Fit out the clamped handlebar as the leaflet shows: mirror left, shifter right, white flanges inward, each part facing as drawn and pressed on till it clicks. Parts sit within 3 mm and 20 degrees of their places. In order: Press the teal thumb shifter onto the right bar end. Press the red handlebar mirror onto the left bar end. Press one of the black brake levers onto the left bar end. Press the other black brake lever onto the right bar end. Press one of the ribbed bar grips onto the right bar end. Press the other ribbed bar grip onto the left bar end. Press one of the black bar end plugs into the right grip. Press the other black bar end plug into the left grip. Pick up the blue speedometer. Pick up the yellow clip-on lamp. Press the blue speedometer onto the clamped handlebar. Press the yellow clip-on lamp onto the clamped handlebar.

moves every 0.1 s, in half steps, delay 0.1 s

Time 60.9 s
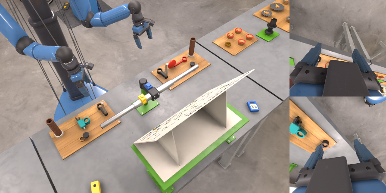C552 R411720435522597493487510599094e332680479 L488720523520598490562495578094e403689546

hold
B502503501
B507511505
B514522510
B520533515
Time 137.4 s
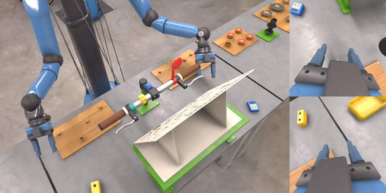C552 R379722346519571432404500474056e367694465 L570725448507571429401500490066e497682531

B513506499
B517508499
B521510499
B525512499
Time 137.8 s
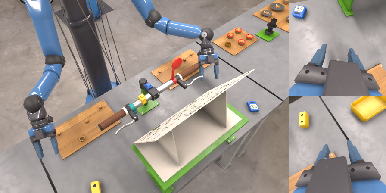C552 R384722343519571432403500474056e372694462 L575725445507571429401500490066e502682528

B528513499
B530514499
B532515499
L502500499 B533516499
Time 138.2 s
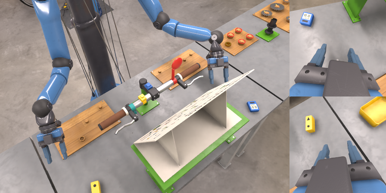C552 R395722337518571432403500474056e383694456 L586725438507571429400500490066e514682521

B534516499
B535516498
B534516498
B533515499
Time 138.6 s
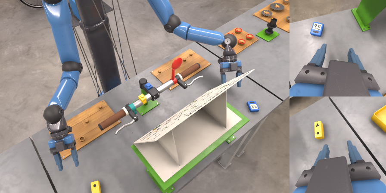C552 R409722329518571432403500475056e398694448 L601725430507571429400500490066e529682513

B531514499
B529514499
B526513499
B523511499
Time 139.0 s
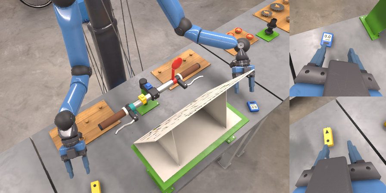C552 R422723321518571432403500475056e411694440 L614725421506571429400500491066e542682505

B519509499
B515507499
B511505500
B506503500
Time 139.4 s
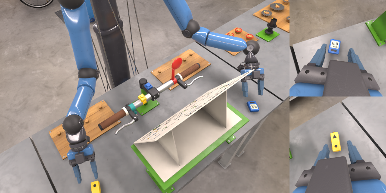C552 R430722317517571432403500475056e419694436 L623725416506571429400500491066e551682500

hold
R497498504
hold
hold
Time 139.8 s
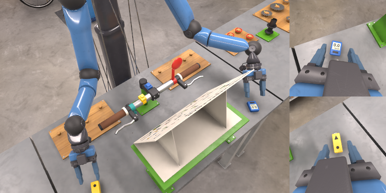C552 R432722316518571432403500475056e421694435 L624725415506571429400500491066e552682499

hold
R507512492 L504514495
R510524485 L504526491500502500500
R513542474500498500500 L504540482
